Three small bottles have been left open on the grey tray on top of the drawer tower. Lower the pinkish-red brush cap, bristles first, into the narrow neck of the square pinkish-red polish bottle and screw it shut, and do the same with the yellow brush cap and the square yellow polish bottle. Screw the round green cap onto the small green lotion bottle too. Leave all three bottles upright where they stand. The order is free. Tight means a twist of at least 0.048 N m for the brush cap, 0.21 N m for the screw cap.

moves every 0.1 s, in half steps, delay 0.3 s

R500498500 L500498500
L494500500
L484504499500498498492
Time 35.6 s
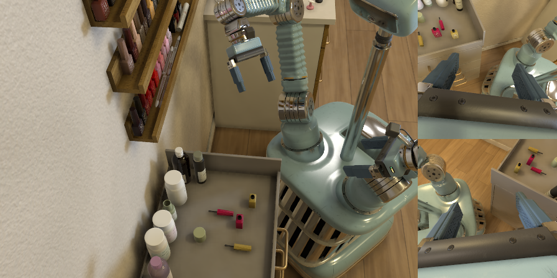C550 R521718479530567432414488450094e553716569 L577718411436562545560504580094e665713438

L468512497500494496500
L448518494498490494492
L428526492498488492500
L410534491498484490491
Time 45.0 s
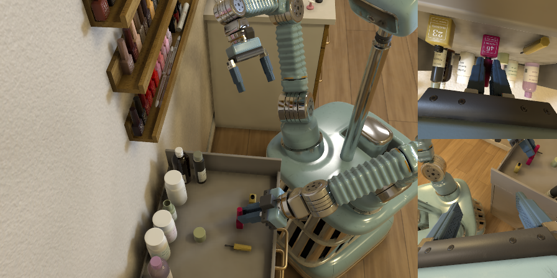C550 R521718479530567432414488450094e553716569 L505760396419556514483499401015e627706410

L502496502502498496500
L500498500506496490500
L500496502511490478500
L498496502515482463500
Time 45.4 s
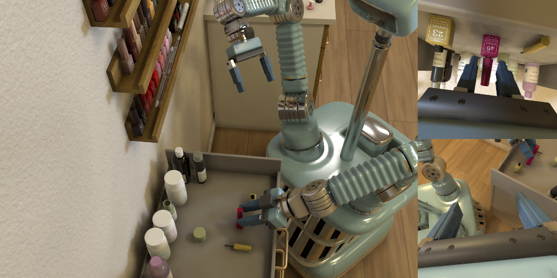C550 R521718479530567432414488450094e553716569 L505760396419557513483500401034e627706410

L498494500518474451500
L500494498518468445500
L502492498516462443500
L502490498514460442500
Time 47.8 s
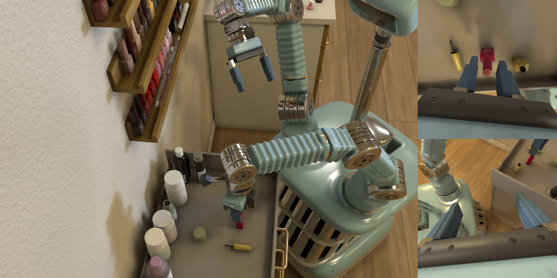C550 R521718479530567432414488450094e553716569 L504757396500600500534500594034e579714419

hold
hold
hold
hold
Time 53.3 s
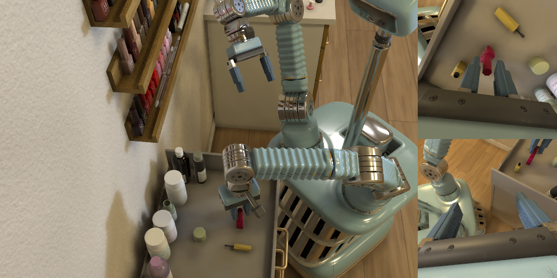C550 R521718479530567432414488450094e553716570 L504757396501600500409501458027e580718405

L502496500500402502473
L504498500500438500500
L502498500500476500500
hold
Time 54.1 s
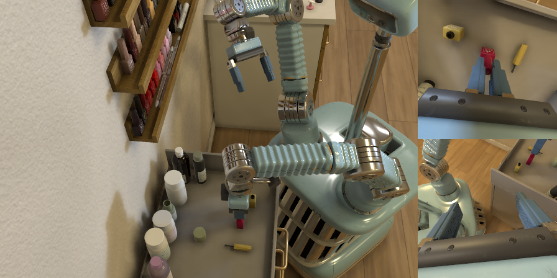C550 R521718479530567432414488450094e553716570 L504757396501600500490500400014e580717409

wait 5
L502512500
L502514500500508498500
L502516500500542498500
L502518500500576498500
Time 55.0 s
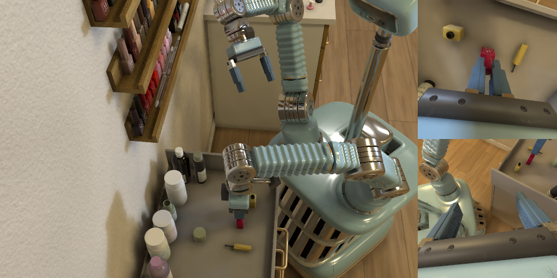C550 R521718479530567432414488450094e553716569 L504757396500600500490500400014e581717409

L502518500500594498500
L502518500500598498500
L502516500500598498500
L502516500500598498500
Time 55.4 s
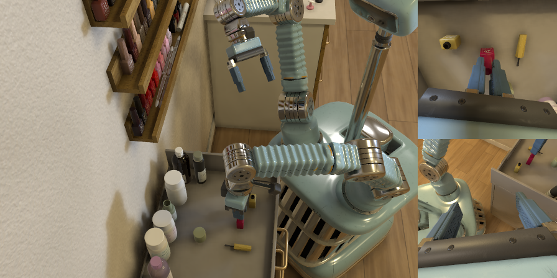C550 R521718479530567432414488450094e553716569 L504757396500600499450499413014e581717408

L502516500500598498500
L502518500500598498500
L502516500500598498500
L502516500500594498500
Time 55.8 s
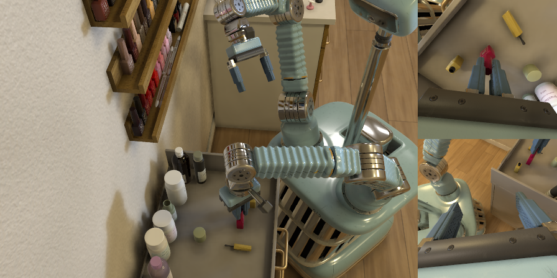C550 R521718479530567432414488450094e553716569 L504757396500600499407499464014e581718405

L502516500502578498500
L502518500502562498500
L502516500500554498500
L500516500500550498500
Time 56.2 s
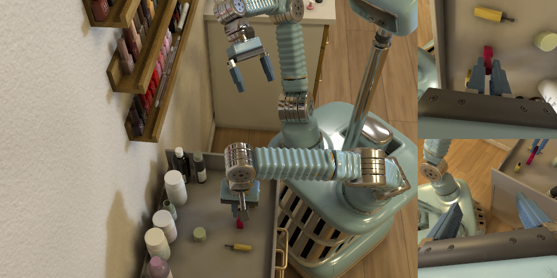C550 R521718479530567432414488450094e553716569 L504757396499600499402500520014e582719404

L500516500500548498500
L500518500502544498500
L500518500502534498500
L500516500500524498500
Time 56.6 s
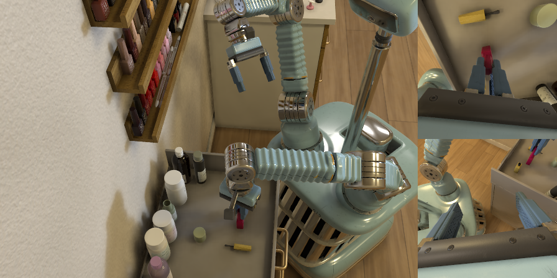C550 R521718479530567432414488450094e553716569 L504757396499600499415500553014e581719402

L502498500500498500500
hold
hold
hold
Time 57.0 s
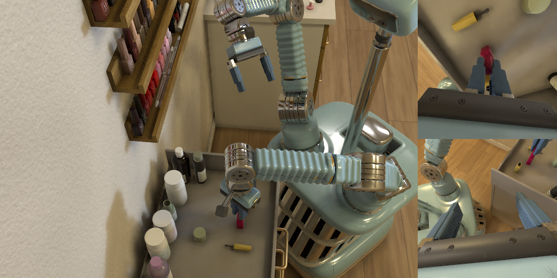C550 R521718479530567432414488450094e553716569 L504757396500600499428501569014e581720402

hold
L502498500500500500518
hold
L502496500
hold
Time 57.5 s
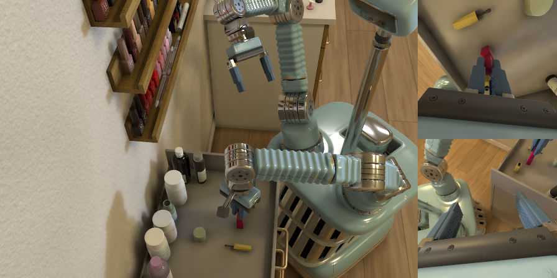C550 R521718479530567432414488450094e553716569 L504757396500600499424500566014e581720402

hold
L502490500
L502478500
L502466498500490502500
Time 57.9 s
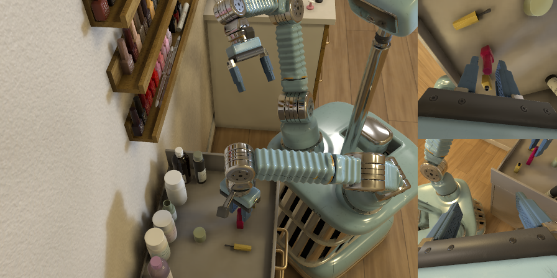C550 R521718479530567432414488450094e553716569 L504757396500600499424500565032e581720402

L504460496500478504500
L504460496502462506500
L506464494502444508500
L506478490504426510500
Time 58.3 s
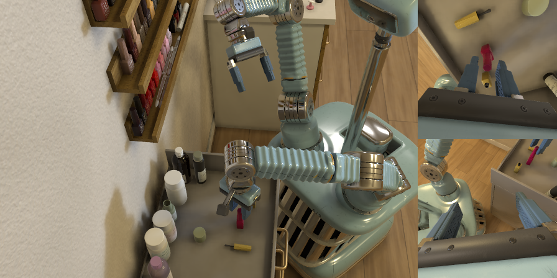C550 R521718479530567432414488450094e553716570 L504753396499600499423500564032e580720403

L508490488508414512500
L508498488510406512500
L508498488512402512500
L508498488514402512500
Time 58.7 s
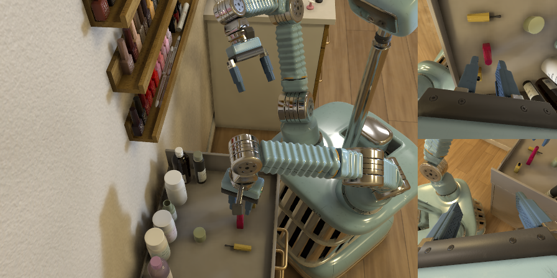C550 R521718479530567432414488450094e553716570 L505747394493600500403493524032e583717404

L508498486516404511500
L508498488518404511500
L508498488520404509500
L508498488524406509500
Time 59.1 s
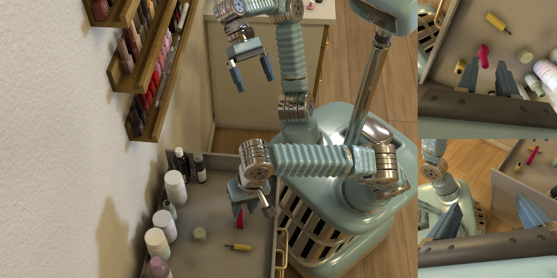C550 R521718479530567432414488450094e553716570 L506747392486599501407487464032e589715404

L508500488526406509500
L508500488526406509500
L508498488528406509500
L508498488530408509500
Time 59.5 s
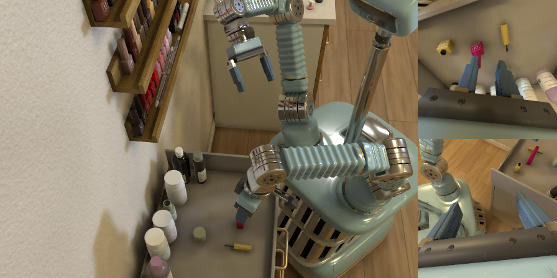C550 R521718479530567432414488450094e553716569 L507747389477597503451491413032e595712405

L508498488532408509500
L508498488534410509500
L508498488538410509500
L508496488540412509500
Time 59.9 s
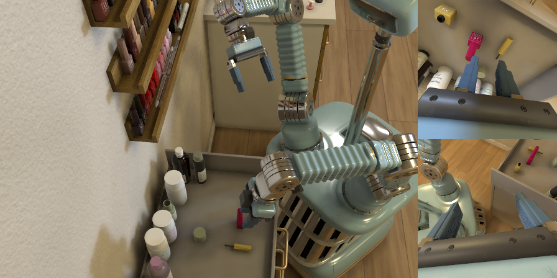C550 R521718479530567432414488450094e553716569 L508748387469595504515510402032e601710405

L508496488542410507500
L508498488542412507500
L508498488544414507500
L508498488546416506500
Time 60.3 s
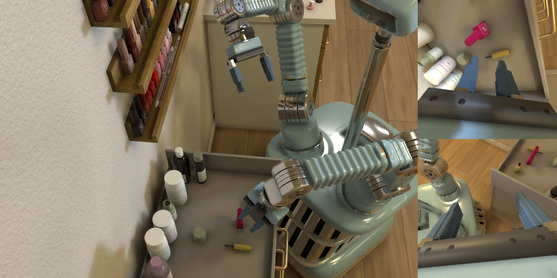C550 R521718479530567432414488450094e553716569 L509748384460591506568534435032e607708406

L508498488548416506500
L508498488550416506500
L508498488552418506500
L508496488556420506500
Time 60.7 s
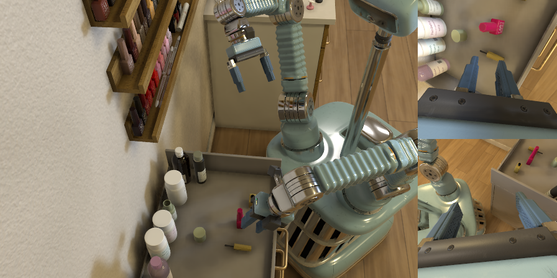C550 R521718479530567432414488450094e553716569 L510748382452588507588548499032e612707407

L508496488556422506500
L508502488554426504500
L504506490552432504500
L498518492544444503500
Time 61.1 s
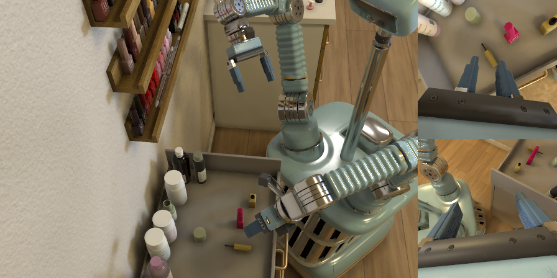C550 R521718479530567432414488450094e553716569 L511748379444583509567539563032e616707408

L492530496534458503500
L488538498522474501500
L486540500510486500500
L486534502504494500500
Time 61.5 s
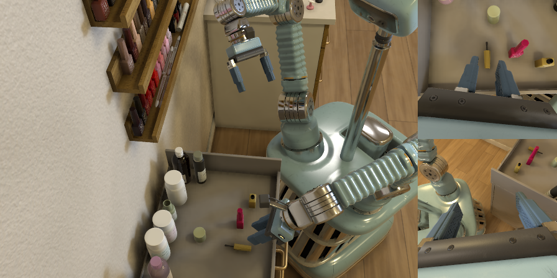C550 R521718479530567432414488450094e553716569 L512750377438578510528510596032e619707408

L490524502
L496510500
L500502500
hold
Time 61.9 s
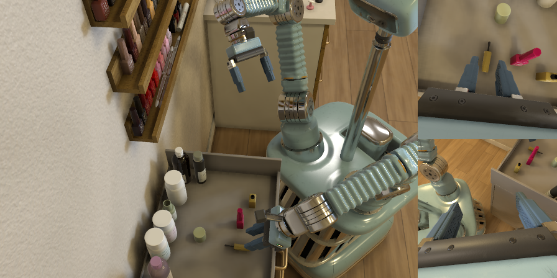C550 R521718479530567432414488450094e553716569 L509758377437577510515500599032e617707407

hold
hold
L500502502
L496510502
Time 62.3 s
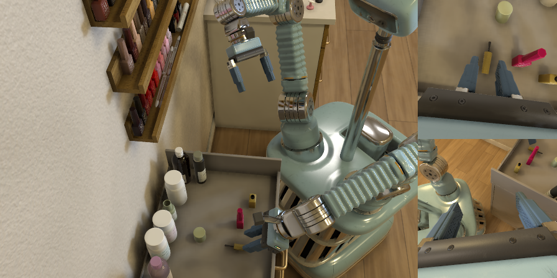C550 R521718479530567432414488450094e553716569 L508760377436577510515500599032e616707407

L490524504
L486532504
L484532505
L486526502
L490518502
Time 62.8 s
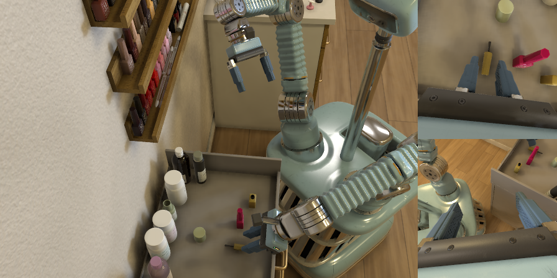C550 R521718479530567432414488450094e553716569 L506764377437577510515500599032e614707406

L494510502500502500468
hold
hold
hold
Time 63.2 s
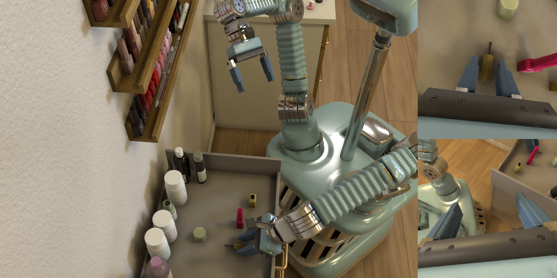C550 R521718479530567432414488450094e553716569 L503769378437577510515500599032e612708405

hold
hold
hold
hold
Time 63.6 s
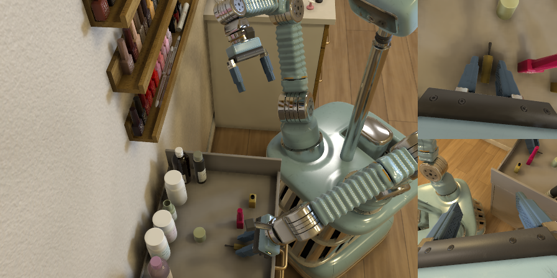C550 R521718479530567432414488450094e553716569 L503770378437577510516500599022e612708405

L502496500
L504486500
L506474500498500502500
L512460502494506502500
L514448506488514502500
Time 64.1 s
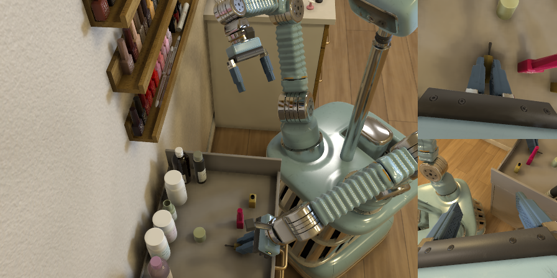C550 R521718479530567432414488450094e553716569 L503769378437577510516500599014e612708405

L516438511478528505500
L515434520468540509500
L513440526456554511500
L511446532448564514500
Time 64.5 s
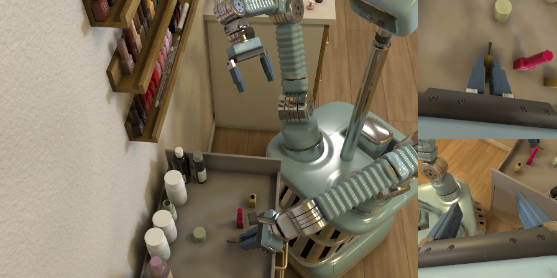C550 R521718479530567432414488450094e553716569 L505761378436576510522506597014e616707407

L511448536442570514500
L511448536440572516500
L509450536440572516500
L509452536441572518500
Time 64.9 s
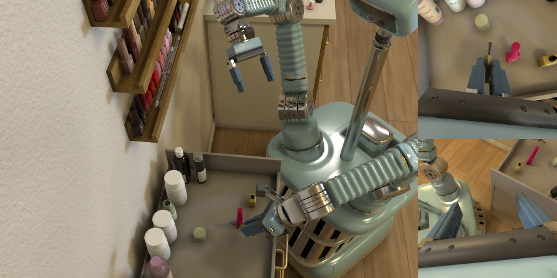C550 R521718479530567432414488450094e553716569 L508750384434574512555537575014e621706409

L509458536439570518500
L509468536439568518500
L509480536437568520500
L509488536437570520500
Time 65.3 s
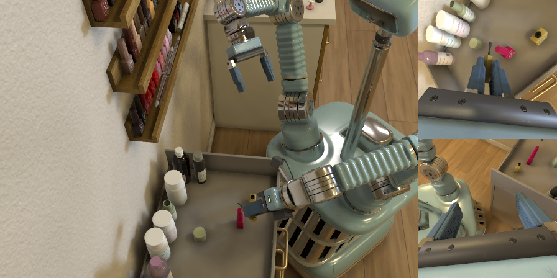C550 R521718479530567432414488450094e553716569 L509741390432572514573564526014e624706410

L511498536437568520500
L509508536437566520500
L509512536435566522500
L509510536433564522500
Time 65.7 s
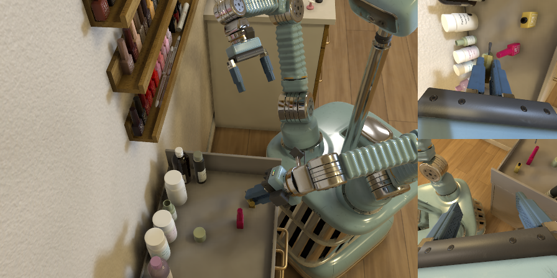C550 R521718479530567432414488450094e553716569 L511737398429569517556569454014e629705412

L511510536433564522500
L511512536435562522500
L509518530443554520500
L507520524455542518500
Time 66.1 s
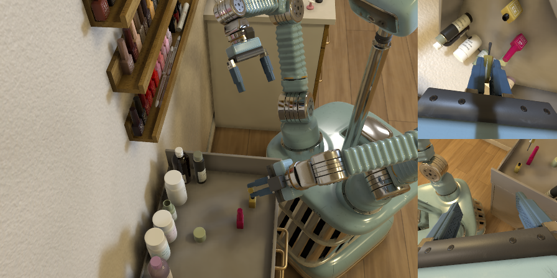C550 R521718479530567432414488450094e553716569 L513739405427566519515543411014e634705414

L505520516468530511500
L504520510480518507500
L504516506490508504500
L504510502496502502500
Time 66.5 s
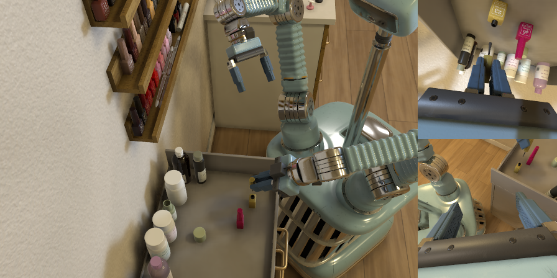C550 R521718479530567432414488450094e553716569 L514743411425563521481510402014e636706415

hold
hold
hold
L500498500
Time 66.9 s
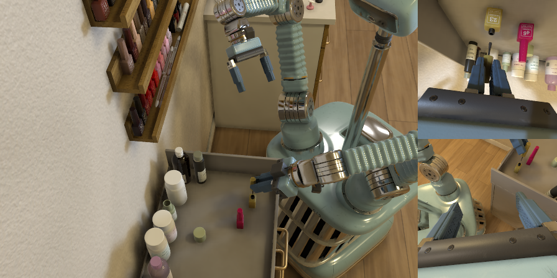C550 R521718479530567432414488450094e553716569 L515747412425563521472500404014e637706415

L502502500
L502506500500500502500
L502512502
L502520502
L502526502
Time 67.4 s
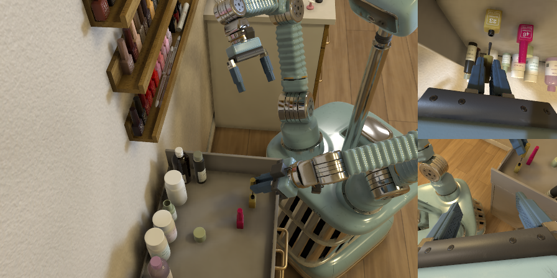C550 R521718479530567432414488450094e553716569 L515748412425563521472500404014e637706415

L502530500
L502530500
L502524500
L502516500
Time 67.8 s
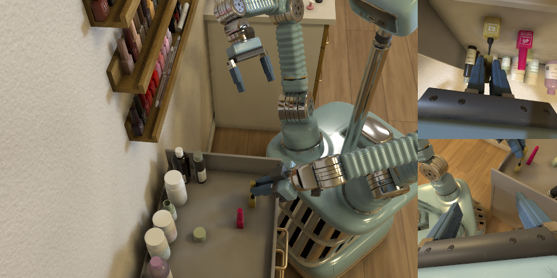C550 R521718479530567432414488450094e553716569 L515752412425562521472499404014e637706415

L502508500
L502504500
hold
hold
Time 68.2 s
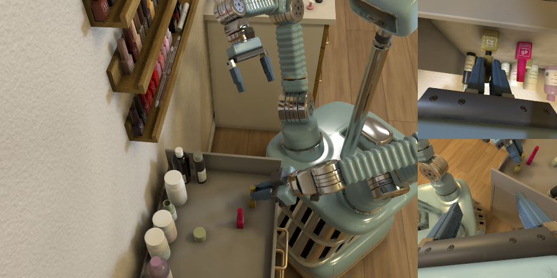C550 R521718479530567432414488450094e553716569 L515757412425562521472500404014e636706414

L502496502
L502492502
L500490500500500500500
L500494500
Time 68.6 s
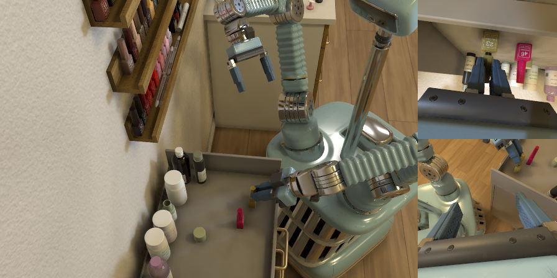C550 R521718479530567432414488450094e553716569 L515758412424562521472500404014e636706414

L502500502
L502504502
L502502500
L502502500
